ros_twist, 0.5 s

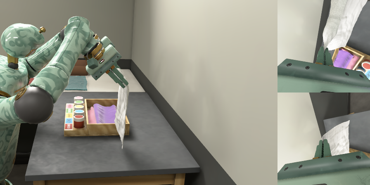R 565 -262 298, 70 0 -71, -71 0 -70, 3. L 568 -65 297, 70 0 -71, -71 1 -70, 3. Base. Camera 402 -1280 585, 20 94 -29, 98 -19 6

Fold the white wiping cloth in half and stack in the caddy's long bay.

right_twist: {linear: {x: -0.037, y: 0.129, z: 0.032}, angular: {x: 0.00, y: 0.00, z: 0.00}}
right_gripper: {position: 0.001}
left_twist: {linear: {x: -0.037, y: 0.126, z: 0.032}, angular: {x: 0.01, y: 0.00, z: 0.00}}
left_gripper: {position: 0.005}
cmd_vel: {linear: {x: 0.000, y: 0.000}, angular: {z: 0.000}}
